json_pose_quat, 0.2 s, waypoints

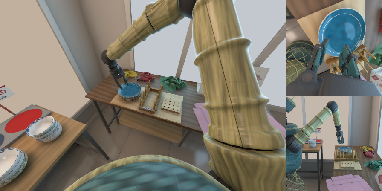R 754 24 165, 11 -23 -97, 37 -89 26, 42. Base. Head -11 43. Camera 132 -16 610, 72 -14 -68, -19 -98 0
{"arm": {"position": [0.754, 0.024, 0.165], "rotation": [0.125, 0.972, 0.195, 0.030], "gripper": 0.042}, "base": [0.000, 0.000, 0.000], "head": [-0.190, 0.751]}

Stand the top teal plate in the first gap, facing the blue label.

{"arm": {"position": [0.751, 0.056, 0.143], "rotation": [0.136, 0.961, 0.239, 0.035]}}
